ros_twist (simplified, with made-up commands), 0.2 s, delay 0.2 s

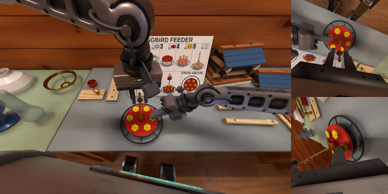R 311 12 73, -13 75 -65, 13 -64 -76, 0. L 301 63 189, 0 0 -100, -27 96 0, 28. Base. Head 10 52. Camera 113 12 445, 61 10 -78, 17 -99 0

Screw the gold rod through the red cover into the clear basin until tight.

right_twist: {linear: {x: 0.000, y: 0.000, z: 0.000}, angular: {x: 0.00, y: 0.00, z: 0.00}}
right_gripper: {position: 0.000}
left_twist: {linear: {x: -0.003, y: 0.000, z: 0.001}, angular: {x: 0.00, y: 0.00, z: 1.72}}
left_gripper: {position: 0.028}
cmd_vel: {linear: {x: 0.000, y: 0.000}, angular: {z: 0.00}}
head: {pan: 0.00, tilt: 0.00}
